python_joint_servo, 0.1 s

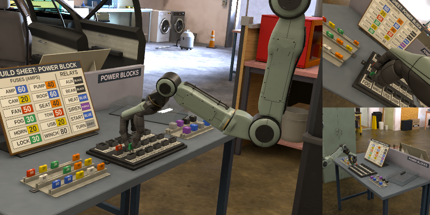R joints -22 -3 117 -12 -79 19, 520 154 74, 0 0 -100, 100 3 0, 2, tips 19 46 148, 31 67 150, 8 68 149, -13 52 67. Torso joints 780. Base. Camera -454 1342 613, 57 -78 -25, -80 -60 8
arm.servo_j([-0.389, -0.052, 2.047, -0.215, -1.385, 0.336])
arm.gripper.move(0.002)
arm.move_thumb(0.019, 0.046, 0.148)
arm.move_index(0.031, 0.067, 0.150)
arm.move_middle(0.008, 0.068, 0.149)
arm.move_ring(-0.013, 0.052, 0.067)
torso.move(0.780)
base.move(0.000, 0.000, 0.000)

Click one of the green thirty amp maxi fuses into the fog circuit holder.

arm.servo_j([-0.394, -0.055, 2.040, -0.223, -1.378, 0.351])
arm.gripper.move(0.000)
arm.move_thumb(0.023, 0.077, 0.134)
arm.move_index(0.027, 0.051, 0.144)
arm.move_middle(0.007, 0.053, 0.142)
arm.move_ring(-0.013, 0.051, 0.068)
